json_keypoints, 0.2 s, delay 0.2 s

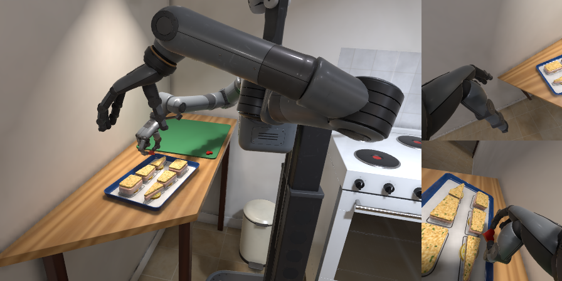R 479 -101 78, -1 1 -100, 58 81 0, 15, tips 17 24 108, 26 67 108, 6 44 66, -13 42 59. L 361 364 385, -1 0 -100, -100 0 1, 96, tips 17 13 122, 29 -106 123, 6 -107 125, -18 -107 121. Base. Camera 159 932 603, 6 -92 -40, -100 -9 5
{"right": {"points": [480.0, -102.7, 197.8, 468.6, -115.7, 77.8, 489.1, -87.2, 77.9], "thumb": [17.2, 23.9, 107.6], "index": [25.8, 66.9, 108.4], "middle": [5.6, 44.0, 65.8], "ring": [-13.4, 41.6, 58.8]}, "left": {"points": [361.8, 363.8, 504.5, 303.0, 364.4, 384.9, 419.0, 364.3, 384.1], "thumb": [16.9, 12.6, 122.0], "index": [29.1, -106.0, 123.5], "middle": [5.6, -106.9, 124.6], "ring": [-18.0, -107.0, 121.0]}, "base": [0.0, 0.0, 0.000]}

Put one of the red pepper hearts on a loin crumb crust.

{"right": {"points": [501.8, 12.0, 195.5, 494.9, 5.3, 75.5, 505.6, 22.3, 75.6], "thumb": [18.2, 25.5, 106.5], "index": [25.8, 62.8, 107.4], "middle": [5.6, 44.1, 66.6], "ring": [-13.3, 42.1, 58.2]}, "left": {"points": [361.4, 363.7, 504.5, 302.7, 364.2, 384.9, 418.7, 364.3, 384.2]}, "base": [-0.1, 0.0, 0.000]}
